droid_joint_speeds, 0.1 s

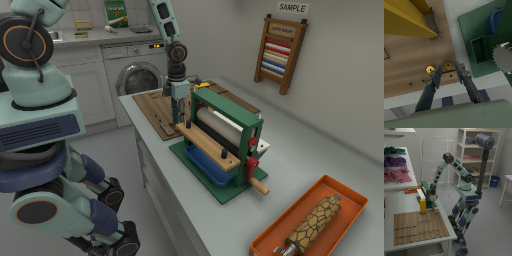R joints -12 42 -9 121 18 18 -12, 431 27 55, 0 0 -100, 0 -100 0, 40. Torso joints 396. Base. Camera 121 -639 519, 41 72 -56, 88 -48 1

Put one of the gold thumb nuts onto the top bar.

[0.04, 0.09, 0.04, -0.03, 0.01, -0.06, -0.02, 0.71, -0.001, 0.000, 0.000, 0.00]
